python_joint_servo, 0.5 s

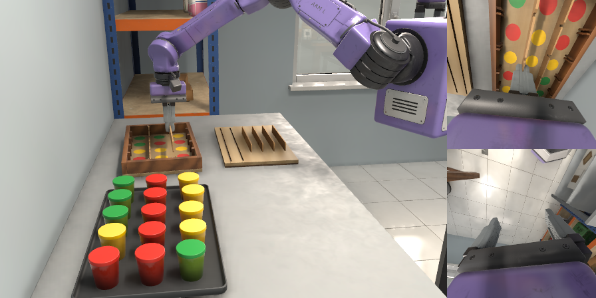R joints 169 -20 -41 109 50 -91 -19, 383 -398 301, 0 0 -100, 0 100 0, 94. L joints 129 13 -37 76 43 -67 -51, 508 542 80, 0 1 -100, 38 93 0, 2. Torso joints 674. Base. Camera -525 1014 425, 79 -50 -35, -53 -85 -1
right.servo_j([2.954, -0.343, -0.724, 1.908, 0.866, -1.596, -0.330])
right.gripper.move(0.094)
left.servo_j([2.252, 0.232, -0.644, 1.328, 0.743, -1.172, -0.897])
left.gripper.move(0.002)
torso.move(0.674)
base.move(0.000, 0.000, 0.000)

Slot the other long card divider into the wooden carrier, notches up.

right.servo_j([2.953, -0.342, -0.724, 1.907, 0.866, -1.595, -0.330])
left.servo_j([2.277, 0.271, -0.622, 1.371, 0.759, -1.085, -0.974])
left.gripper.move(0.000)
